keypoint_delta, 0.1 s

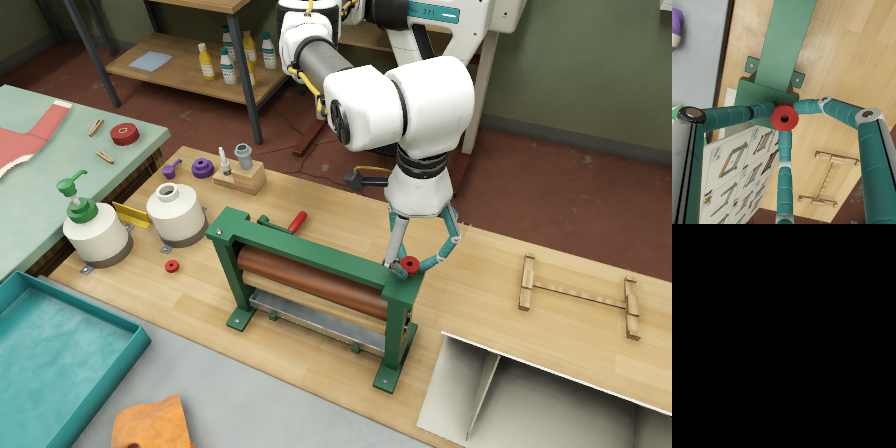R 84 568 417, 0 100 0, 60 0 80, 23, tips 0 -17 198, 16 8 199, -15 10 199. Base. Camera 830, -4 75 66, 100 5 0

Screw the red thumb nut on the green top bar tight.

R500500500499500508502500494t500524491i463488484m528475484
